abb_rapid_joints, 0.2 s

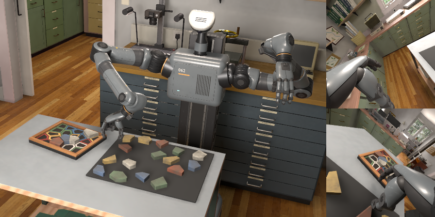R joints 84 79 -92 116 -111 100 -40, 451 -298 73, 1 -3 -100, 8 -100 3, 36, tips 17 10 124, 27 82 125, 6 44 75, -13 40 66. L joints -14 84 64 134 91 -108 48, 370 401 384, 0 0 -100, -96 -29 0, 96, tips 17 13 122, 29 -106 123, 6 -107 125, -18 -107 121. Torso joints 606. Base. Camera 1947 373 990, -87 -25 -42, -30 95 6
T_ROB_R: MoveAbsJ [83.9,78.9,-92.3,115.8,-111.0,99.9,-39.8], vmax, fine, tool0;
T_ROB_R: g_MoveTo 36.3;
T_ROB_R: Set_thumb [16.7,10.3,123.6];
T_ROB_R: Set_index [26.7,82.1,125.3];
T_ROB_R: Set_middle [5.6,44.0,74.8];
T_ROB_R: Set_ring [-13.1,40.3,66.4];
T_ROB_L: MoveAbsJ [-13.8,83.7,64.0,133.8,91.2,-107.8,48.4], vmax, fine, tool0;
T_ROB_L: g_MoveTo 96.0;
T_ROB_L: Set_thumb [16.9,12.7,122.0];
T_ROB_L: Set_index [29.1,-106.0,123.5];
T_ROB_L: Set_middle [5.6,-106.9,124.6];
T_ROB_L: Set_ring [-18.0,-107.0,121.0];
Set_torso [605.7];
Set_base [0.0,0.0,0.0];

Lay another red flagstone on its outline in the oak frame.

T_ROB_R: MoveAbsJ [84.9,79.1,-92.1,123.0,-116.1,96.2,-47.7], vmax, fine, tool0;
T_ROB_R: g_MoveTo 36.1;
T_ROB_R: Set_thumb [16.6,10.4,123.6];
T_ROB_R: Set_index [26.6,82.0,125.3];
T_ROB_R: Set_middle [5.6,44.0,75.0];
T_ROB_R: Set_ring [-13.3,40.4,65.8];
